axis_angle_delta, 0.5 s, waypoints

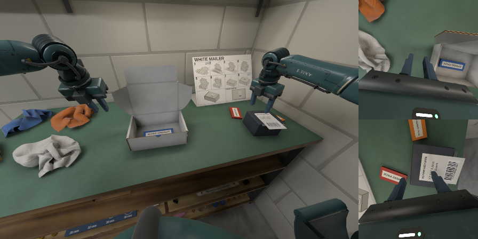R 512 -484 954, 4 -19 -98, -98 -19 0, 66. L 551 196 1004, 35 -2 -94, -3 -100 1, 26. Base. Camera 114 -17 1245, 78 -16 -61, -20 -98 0

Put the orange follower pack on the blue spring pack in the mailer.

right position: -0.5 -12.6 0.0; rotation: -0.75 -0.09 0.66 4.6
left position: 0.0 0.0 0.0
base: 0.0 0.0 0.0
